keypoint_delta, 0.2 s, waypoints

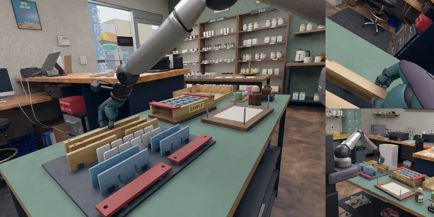R -230 238 644, -9 99 -10, -74 0 67, 14, tips 15 33 124, 24 61 125, 6 62 125, -10 43 57, -21 41 54. Base. Camera 291, -2 26 97, 100 8 0

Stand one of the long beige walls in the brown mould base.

R500479499489501509509501492t501511497i499494498m500495498r499499499l501500500 B500500500
